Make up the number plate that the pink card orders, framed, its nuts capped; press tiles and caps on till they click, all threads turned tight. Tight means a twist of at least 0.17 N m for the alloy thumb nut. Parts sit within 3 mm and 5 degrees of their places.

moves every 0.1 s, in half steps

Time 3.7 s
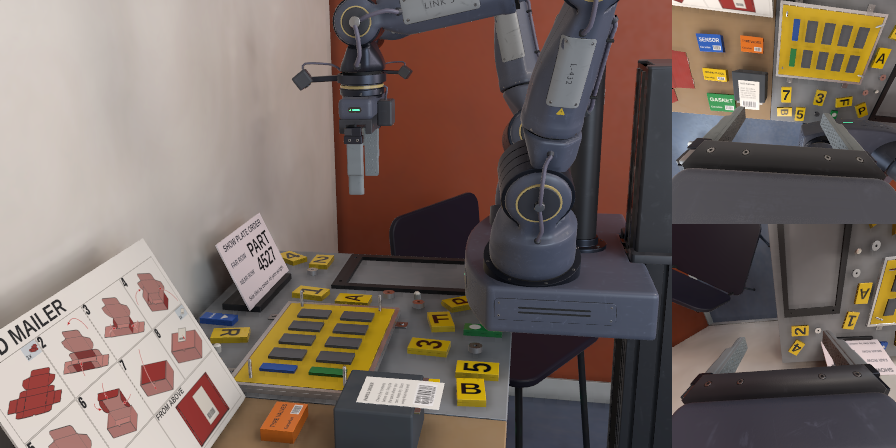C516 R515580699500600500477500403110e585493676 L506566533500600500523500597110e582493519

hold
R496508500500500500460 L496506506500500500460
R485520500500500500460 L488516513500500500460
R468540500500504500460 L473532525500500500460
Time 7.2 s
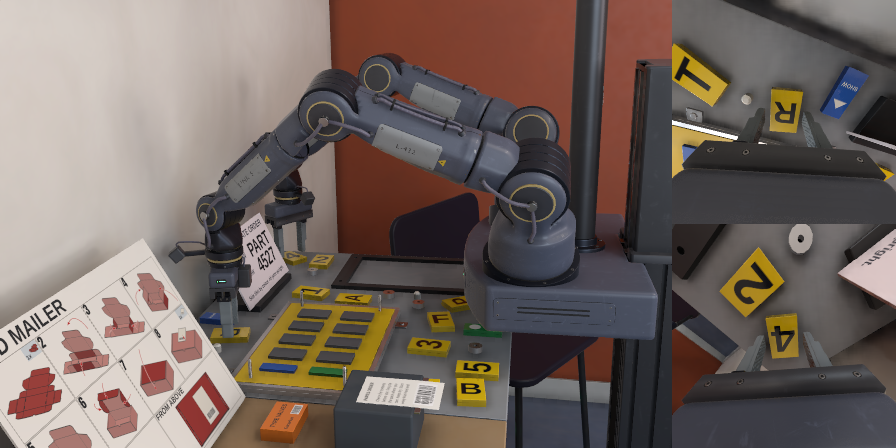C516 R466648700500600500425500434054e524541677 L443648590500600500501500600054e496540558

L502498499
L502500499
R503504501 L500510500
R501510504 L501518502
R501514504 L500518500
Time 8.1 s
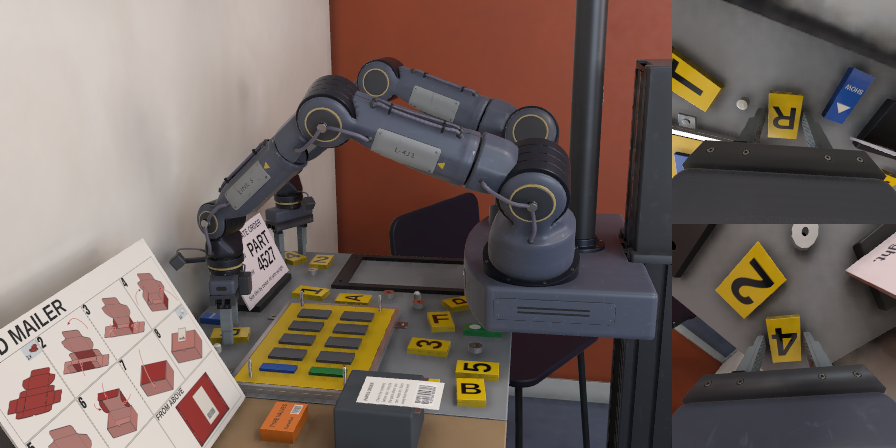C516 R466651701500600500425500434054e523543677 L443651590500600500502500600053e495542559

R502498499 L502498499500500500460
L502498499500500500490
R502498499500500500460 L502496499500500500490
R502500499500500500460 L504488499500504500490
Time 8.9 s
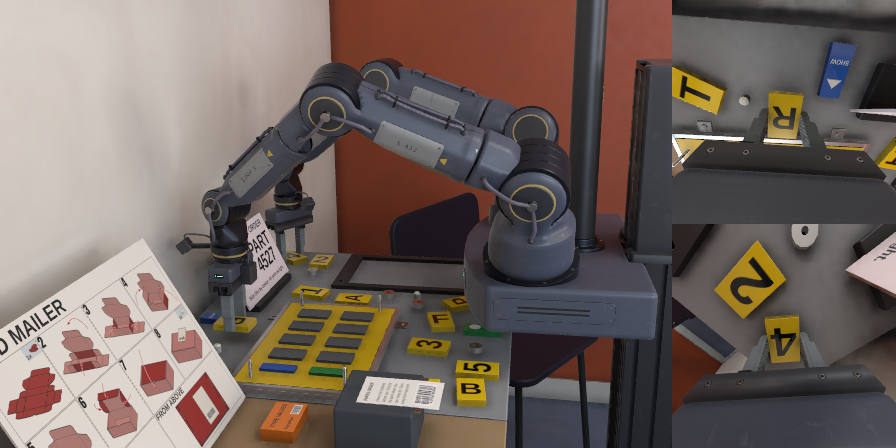C516 R466651701500600500425500434043e523543677 L446645590500600500533500594043e497537557

R502498499501500502490 L534478499500590500500
R502498499500500500490 L537482501500594500500e504488466
R502498499500500500490 L537486501500596500500e503492464
L539488500500598500500
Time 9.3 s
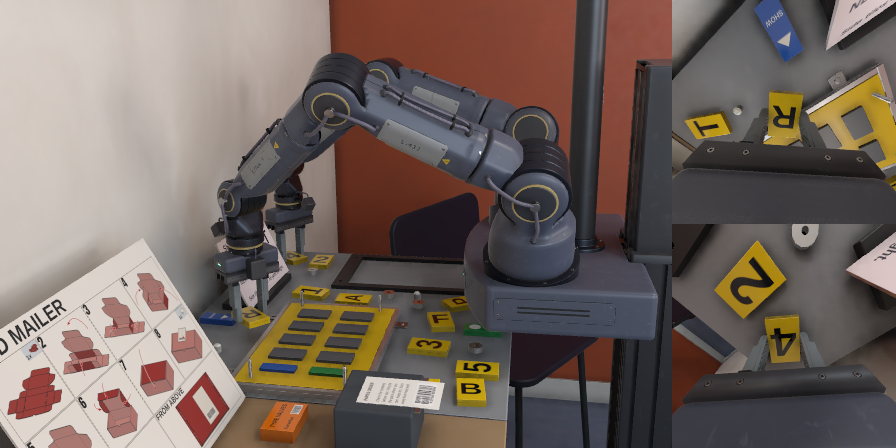C516 R466651701500600500425500434043e523543677 L454642590500600500587500549043e498533549

L539490500500596500500
L537492502500594500500
L537494501500596500500
L537496501500598500500
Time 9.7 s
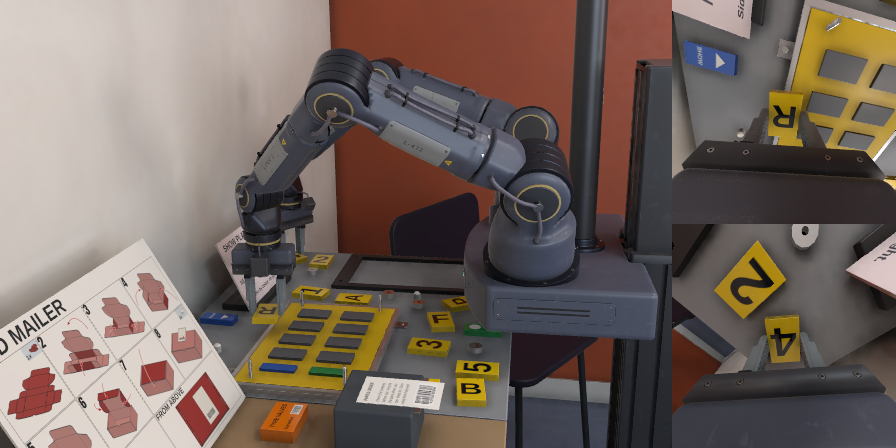C516 R466651701500600500425500434043e523543677 L461640591500600500599500489043e499531544

L537496501500596500500
L537496501500594500500
L537498501500594500500
L537500501500598500500e497514475
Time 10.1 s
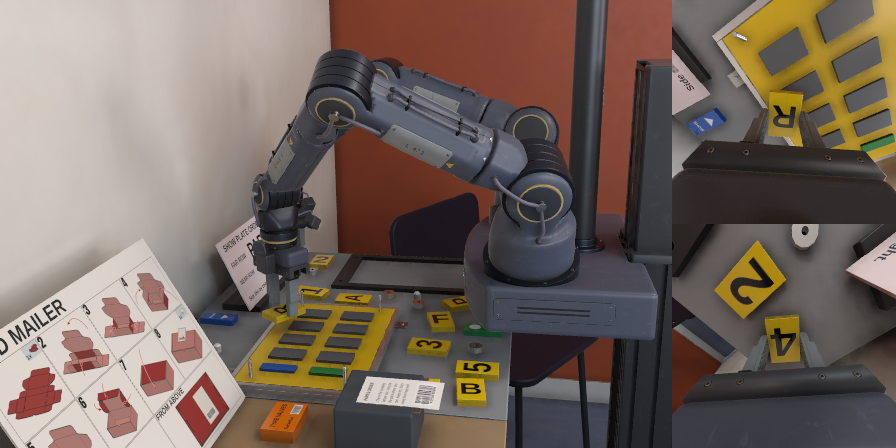C516 R466651701500600500425500434043e523543677 L470640591500600500560500420043e500531539

L537502501500594500500
L537504501500592500500
L532504500500584500500
L526506501500568500500
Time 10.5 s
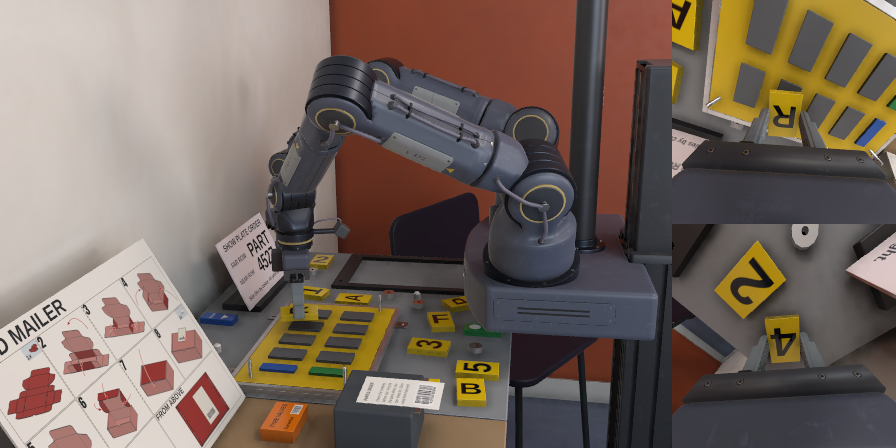C516 R466651701500600500425500434043e523543677 L476641591500600500499500400043e500533535

L522508500500554500500
L515510500500534500500
L509512501500516500500
L504508499500506500500
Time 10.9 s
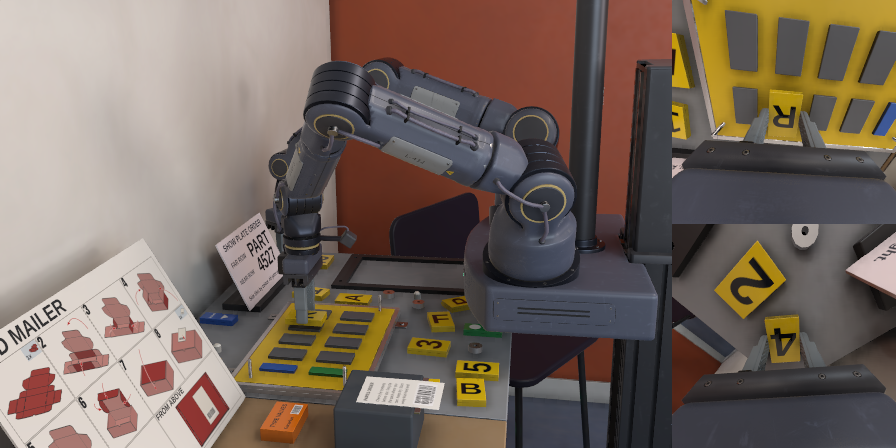C516 R466651701500600500425500434043e523543677 L479644591500600500477500403043e499535534

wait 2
L502498499500500500500
hold
L503504501
L504512500
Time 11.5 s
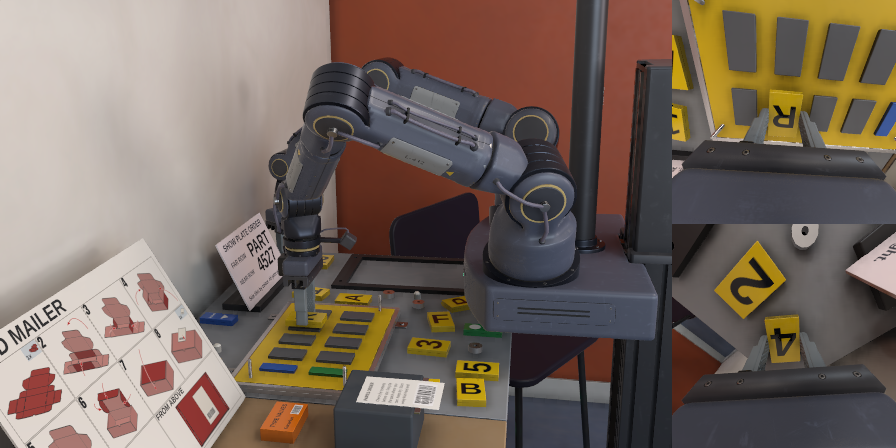C516 R466651701500600500425500434043e523543677 L479645591500600500477500403043e499535534

L504512499
L504510499
L502508499
L504510499
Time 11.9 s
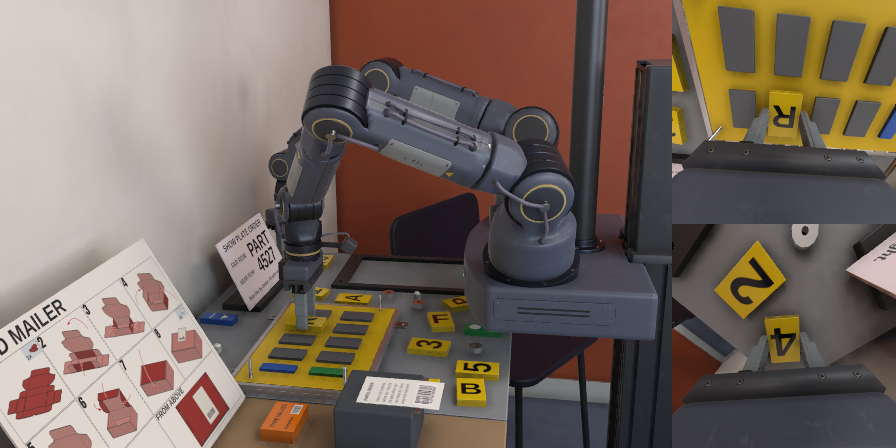C516 R466651701500600500425500434043e523543677 L479647591500600500477500403043e498536535

L504512499
L504516499
L504522499
L506526498
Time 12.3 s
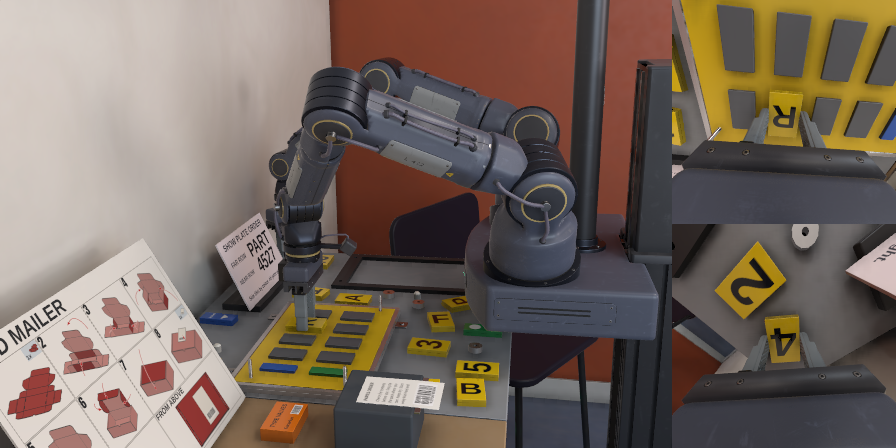C516 R466651701500600500425500434043e523543677 L479647591500600500477500403043e498537535

L506532498
L506536498
L506538498
hold
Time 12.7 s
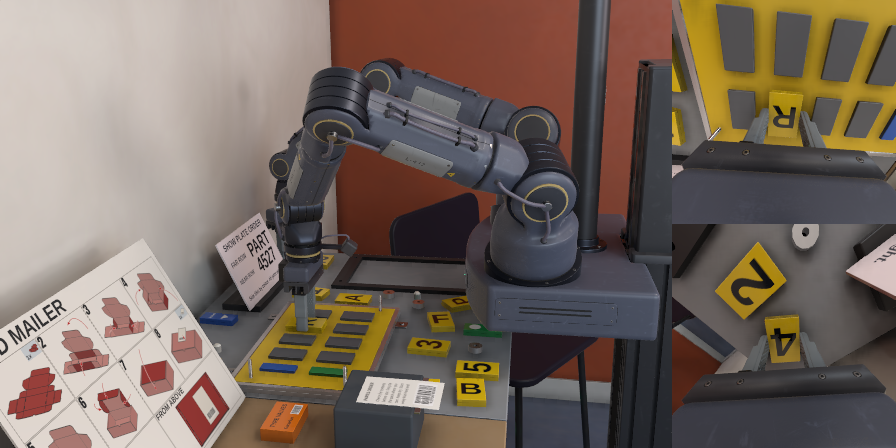C516 R466651701500600500425500434043e523544677 L479647591499600500477500403043e498537535

hold
L506520498
L506504498
L506498498
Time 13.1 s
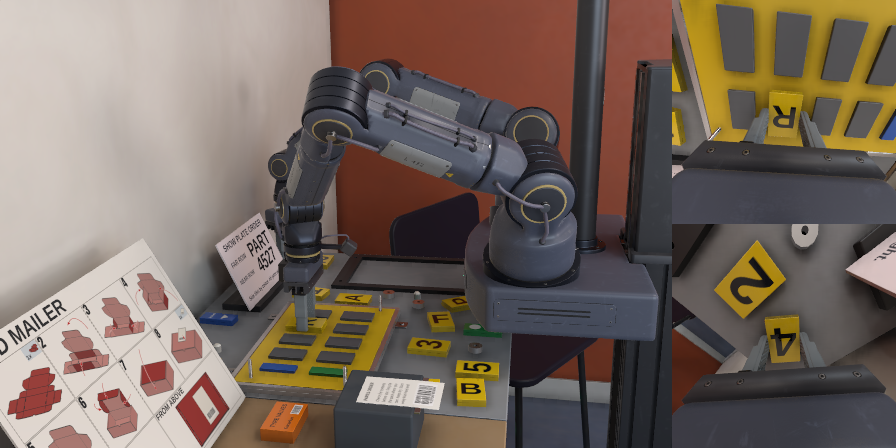C516 R466651701500600500425500434043e523544677 L479647591500600500477500403043e498537535

L506494498
L504492499
L504490499
hold
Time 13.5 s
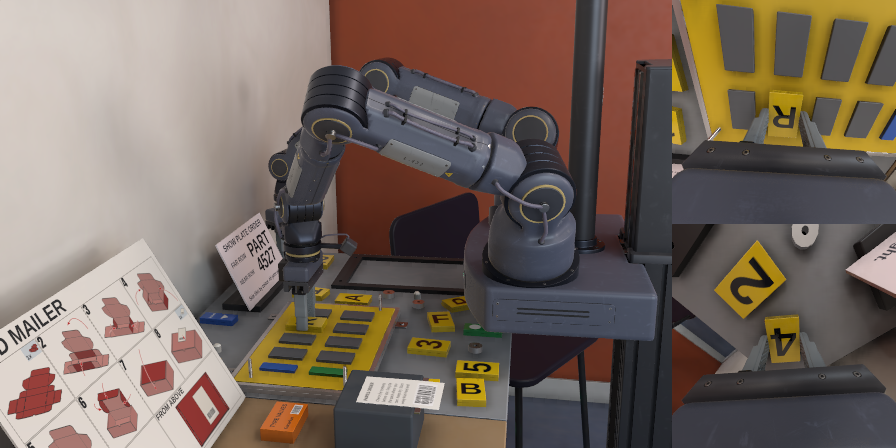C516 R466651701500600500425500434043e523543677 L479647591499600500477500403043e498536535

hold
hold
R502500499 L504500499e494512496
L504504499499500498510e494514496
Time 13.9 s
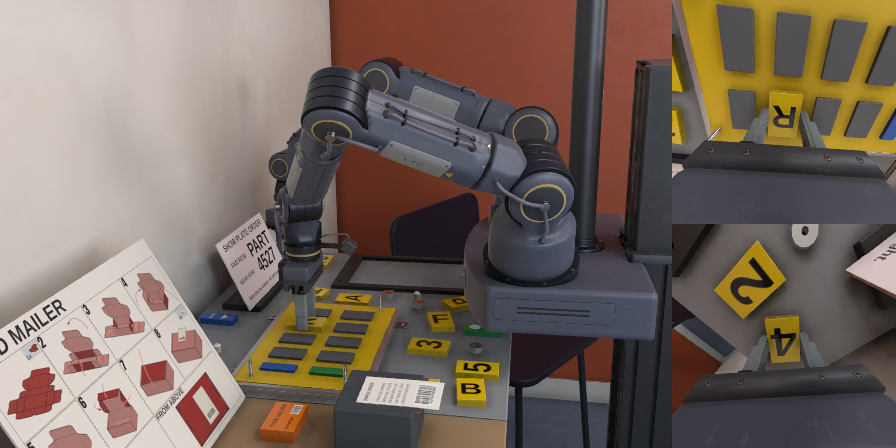C516 R466651701500600500425500434043e523543677 L479647591500600500477500403043e498537534

L504504499499500498508
hold
hold
hold
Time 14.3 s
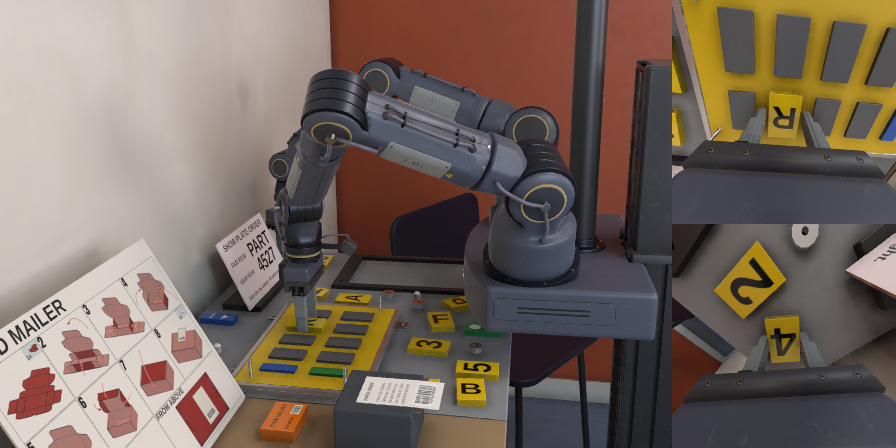C516 R466651701500600500425500434043e523543677 L479647591500600500477500403051e498538534

L502500499
hold
L502494499
L500488500
L500484500
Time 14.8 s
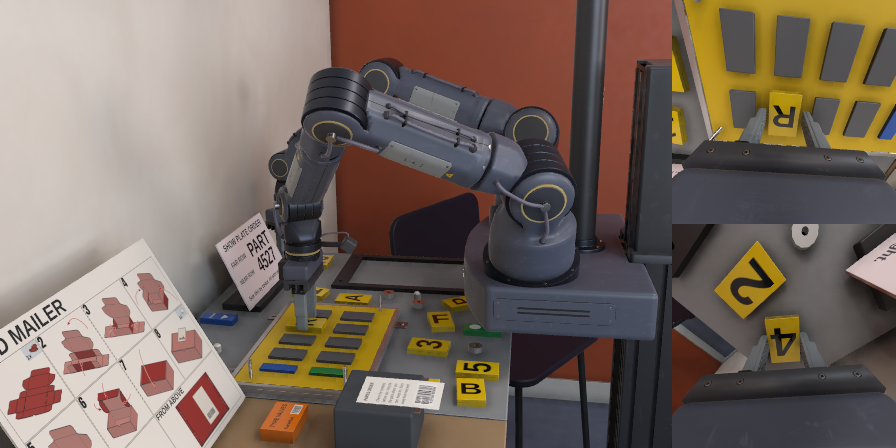C516 R466651701500600500425500434043e523543677 L479646591500600500477500403051e498537534

L500486500
hold
hold
L502498499500500500460
L502498499500500500460
L502498499500500500460
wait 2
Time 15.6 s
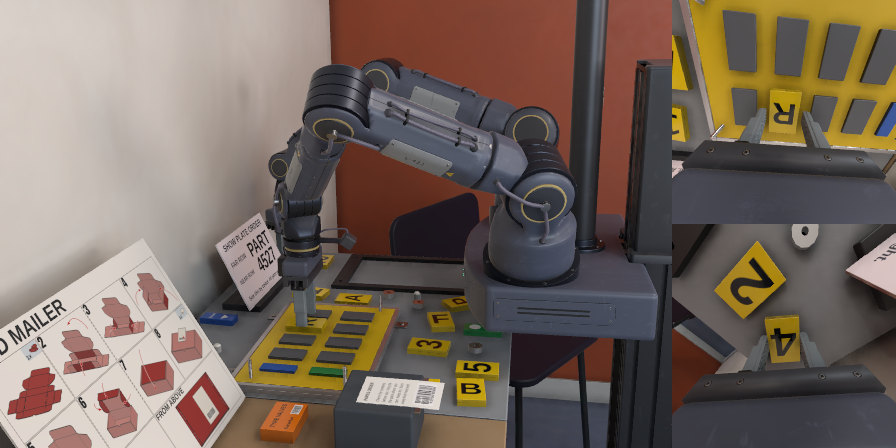C516 R466651701500600500425500434043e523543677 L479644591501600500477500403051e499536534

hold
hold
L502500499501500502462
hold
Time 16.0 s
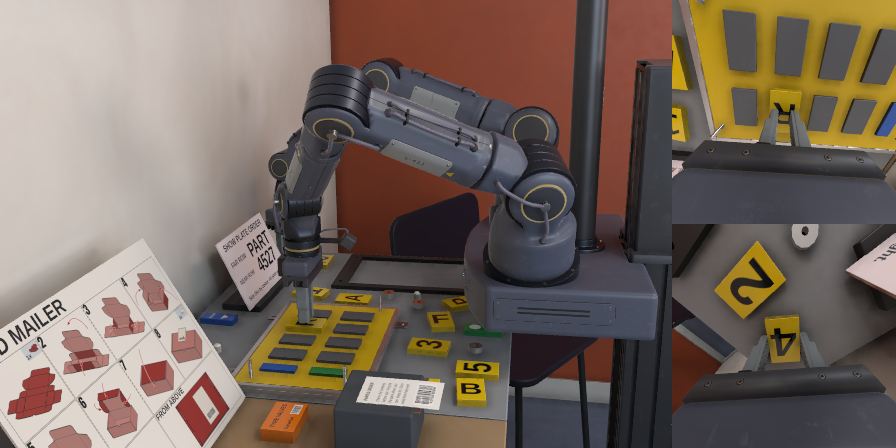C516 R466651701500600500425500434043e523543677 L479644591500600500477500403011e499536534

hold
hold
hold
hold
L502502499
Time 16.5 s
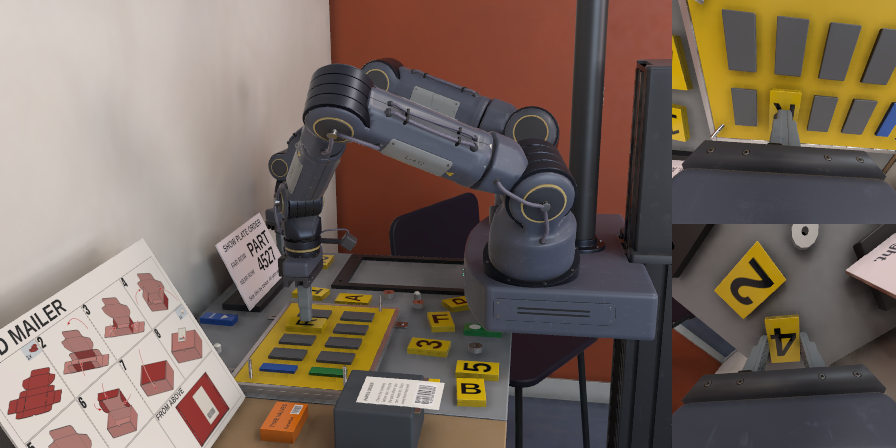C516 R466651701500600500425500434043e523543677 L479644591500600500477500403000e499536534

L502506499
L502510499
L500512500
L500514500
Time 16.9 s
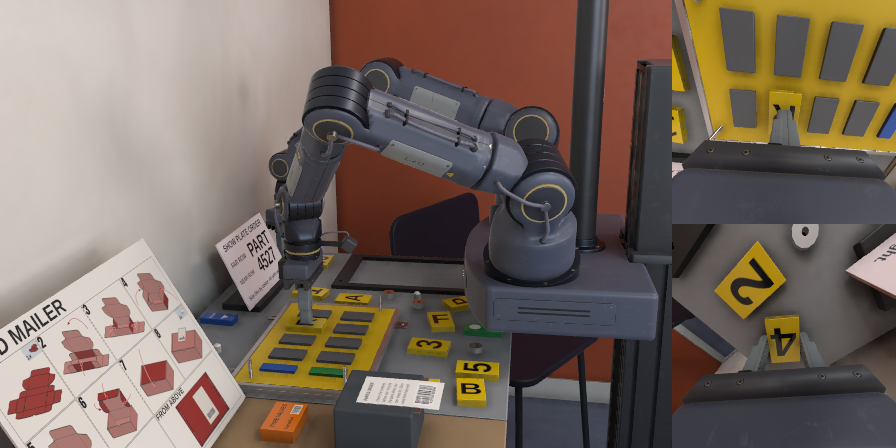C516 R466651701500600500425500434043e523543677 L479646591500600500477500403000e498537534

L500520500
L500526500
L502532499
L502534499
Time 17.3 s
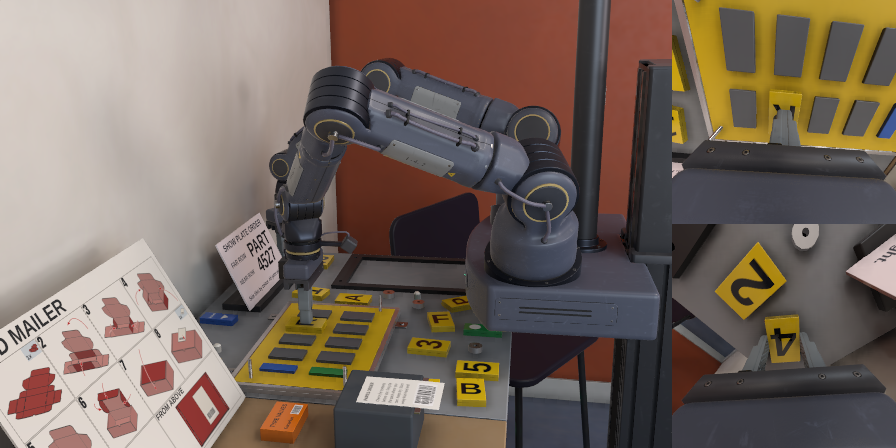C516 R466651700500600500425500434043e523544677 L479646591500600500477500403000e498537534

hold
hold
R500486500 L502520499
R499470498 L501506497
R502440493 L504478483500492500500
